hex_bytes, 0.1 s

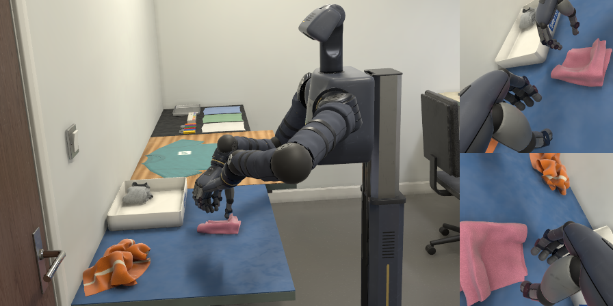R -102 682 1832, 0 100 1, -73 0 -69, 40, tips 15 19 124, 21 75 125, 4 74 125, -12 75 122, -27 77 109. L -62 619 1611, -7 99 8, 64 11 -76, 44, tips 15 -18 124, 21 -76 126, 4 -76 125, -12 -77 122, -28 -79 109. Base. Camera 748, -1 26 97, 100 6 0

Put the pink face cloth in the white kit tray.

86980C8397F581981C8D67FF7E38078008198007FF8268018008268007FF81A8008008008008008008008B9800800800800800800800800800800800800800800800800800800
